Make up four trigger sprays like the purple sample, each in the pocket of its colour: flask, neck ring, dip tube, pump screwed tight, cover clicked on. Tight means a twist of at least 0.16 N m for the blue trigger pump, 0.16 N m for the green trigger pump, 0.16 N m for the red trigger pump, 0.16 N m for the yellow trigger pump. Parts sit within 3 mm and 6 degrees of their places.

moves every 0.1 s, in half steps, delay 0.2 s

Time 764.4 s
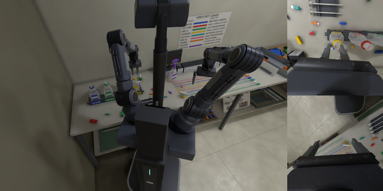C542 R596659451500600500403500524110e595569379 L478682517500600496402500479029e460578458

L567550465465570504500
L557546467464572508500
L553542469464574514500
L549540474469574518500
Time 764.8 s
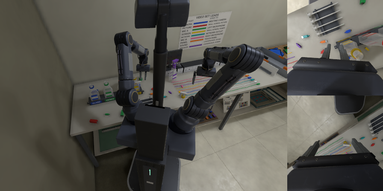C542 R596659451500600500403500524110e595569379 L495691509493597476403499523029e469586469

L549544477472574523500
L553550475474574527500
L558560476479568527500
L558568479486558525500
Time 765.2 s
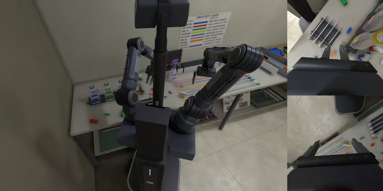C542 R596659451500600500403500524110e595569379 L506699503463586464430500571029e487599479

L548576484491544519500
L532572491497528513500
L512554495500514506500
L503536497500504500500
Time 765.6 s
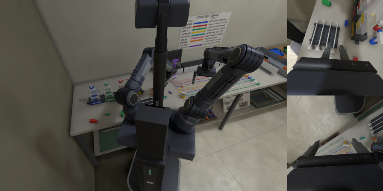C542 R596659451500600500403500524110e595569379 L518714499435572477467500594029e510617480

L498518499
L498508499
hold
hold
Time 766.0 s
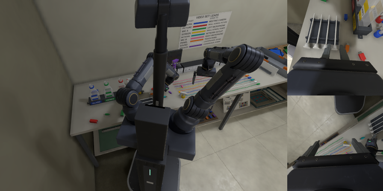C542 R596659451500600500403500524110e595569379 L519722498432571480472500596029e515624480

L500502500
hold
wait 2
L498510499
L498522499502500501500
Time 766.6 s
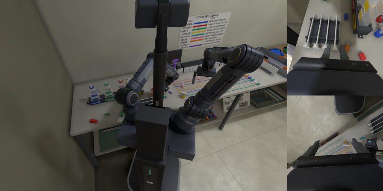C542 R596659451500600500403500524110e595569379 L520722498432571480472500596029e515624480

L498536499
L498544499
L498538499
L498530499
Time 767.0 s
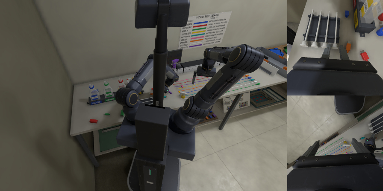C542 R596659451500600500403500524110e595569379 L520727498432570481472500596029e516627480

L498520499
L498514499
hold
hold
